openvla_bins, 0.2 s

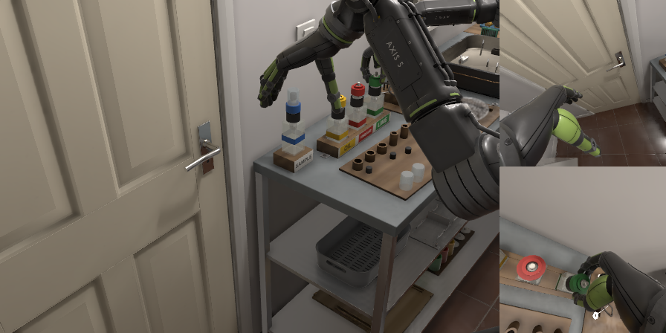R 397 -276 1629, 16 91 37, -53 -24 81, 36, tips 15 22 124, 24 72 125, 6 73 125, -10 41 60, -21 40 55. L 91 -111 879, 5 84 54, 90 20 -38, 96, tips 15 12 123, 21 -106 124, 4 -106 125, -13 -107 122, -28 -104 102. Base. Camera 831, -4 -84 -54

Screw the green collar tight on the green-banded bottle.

128 127 128 133 197 171 56 128 128 128 128 128 128 128 128 128 128 128 127 127 128 127 128 128 128 128 128 128 255 128 128 128 128 128 128 128 128 128 128 128 128 128 128 128 128 128 128
